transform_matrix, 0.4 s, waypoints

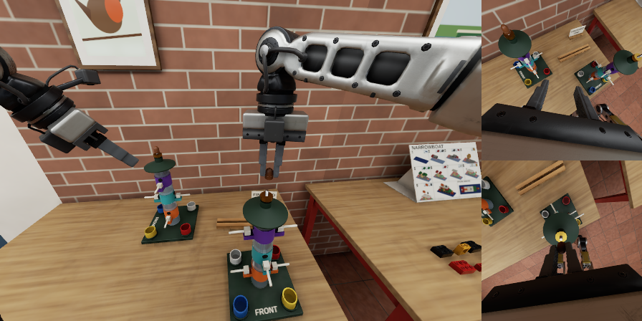R 426 99 413, 0 0 -100, 23 -97 0, 17. L 319 397 435, 56 -14 -82, -25 -97 0, 50. Base. Camera 124 36 579, 83 36 -43, 40 -92 0
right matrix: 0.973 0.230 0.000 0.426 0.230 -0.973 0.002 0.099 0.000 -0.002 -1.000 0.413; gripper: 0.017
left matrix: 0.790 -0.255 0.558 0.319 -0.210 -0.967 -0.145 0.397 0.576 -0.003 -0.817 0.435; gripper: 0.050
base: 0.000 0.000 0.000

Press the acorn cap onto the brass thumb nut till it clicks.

right matrix: 0.973 0.230 0.000 0.425 0.230 -0.973 0.002 0.101 0.001 -0.002 -1.000 0.385; gripper: 0.000
left matrix: 0.790 -0.255 0.558 0.319 -0.210 -0.967 -0.145 0.397 0.576 -0.002 -0.817 0.435
